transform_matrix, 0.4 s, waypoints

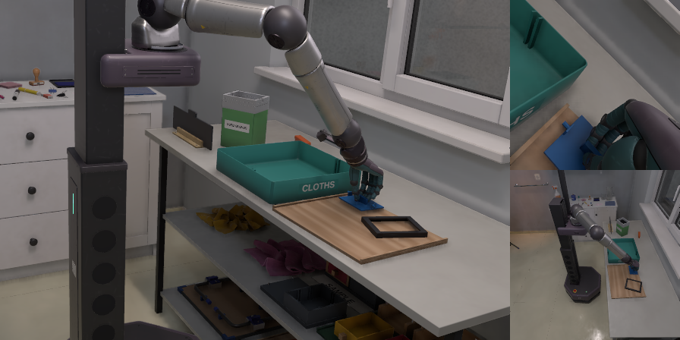R 590 -205 32, 2 3 -100, 95 30 3, 3, tips 16 40 124, 20 60 125, 4 56 125, -12 52 121, -27 54 109. Base. Camera -488 -1629 660, 44 84 -31, 90 -44 7
matrix: -0.304 0.953 0.019 0.590 0.952 0.303 0.032 -0.205 0.025 0.027 -0.999 0.032; gripper: 0.003; thumb: 0.016 0.040 0.124; index: 0.020 0.060 0.125; middle: 0.004 0.056 0.125; ring: -0.012 0.052 0.121; little: -0.027 0.054 0.109
base: 0.000 0.000 0.000

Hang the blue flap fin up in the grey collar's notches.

matrix: -0.298 0.954 0.022 0.590 0.954 0.297 0.038 -0.205 0.030 0.032 -0.999 0.112; gripper: 0.000; thumb: 0.016 0.056 0.118; index: 0.020 0.052 0.122; middle: 0.005 0.049 0.122; ring: -0.012 0.051 0.120; little: -0.028 0.053 0.109
base: -0.001 0.000 0.001
